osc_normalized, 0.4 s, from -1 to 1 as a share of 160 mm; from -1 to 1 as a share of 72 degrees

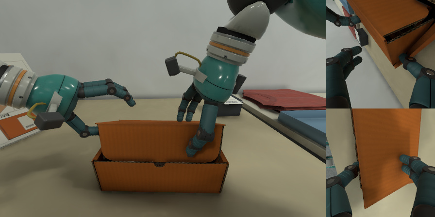R 430 -52 123, 15 26 -95, 99 -2 15, 79, tips 0 -48 146, 12 45 146, -12 51 145. L 470 106 137, 48 -69 -53, -11 56 -82, 75, tips 0 46 145, 12 -45 147, -12 -46 146. Base. Head 0 24. Camera 199 0 274, 91 0 -41, 0 -100 0

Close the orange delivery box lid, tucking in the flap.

[-0.010, 0.024, -0.003, 0.000, 0.030, 0.001, -0.17, 0.000, -0.031, 0.000, 0.000, 0.029, 0.000, 0.000, 0.023, -0.001, -0.002, 0.030, 0.025, 0.000, 0.000, 0.000, -0.30, 0.000, 0.000, 0.000, 0.000, 0.000, 0.000, 0.000, 0.000, 0.000, 0.000, 0.000, 0.000, 0.000, 0.000]
